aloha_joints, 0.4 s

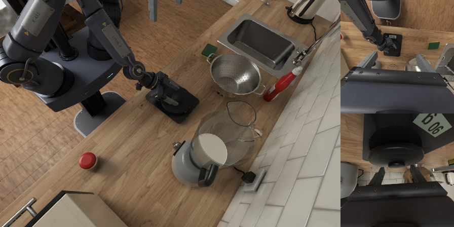R joints -74 72 -47 104 -34 -24 61, 504 166 68, 64 44 -63, -57 82 0, 72. L joints -25 7 -4 76 -19 103 18, 388 208 400, 0 0 -100, 0 100 0, 110. Torso joints 590. Camera 702 -204 732, -22 38 -90, 77 63 8
[-0.438, 0.123, -0.067, 1.333, -0.327, 1.806, 0.313, 1.00, -1.296, 1.248, -0.825, 1.808, -0.589, -0.416, 1.063, 0.65, 0.590]

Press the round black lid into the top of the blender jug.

[-0.438, 0.122, -0.067, 1.333, -0.327, 1.806, 0.313, 1.00, -1.288, 1.271, -0.823, 1.793, -0.573, -0.424, 1.059, 0.65, 0.590]
